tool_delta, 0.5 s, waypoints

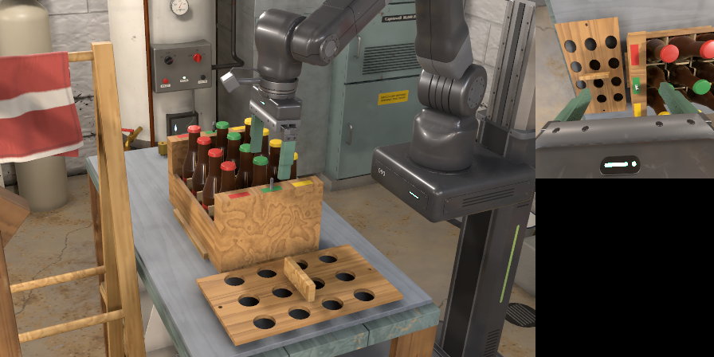R 18 490 1077, -7 100 -3, -42 -1 91, 110. Base. Camera 741, 1 44 90, 100 -3 0

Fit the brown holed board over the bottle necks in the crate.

R480416572500494500500 B500500500
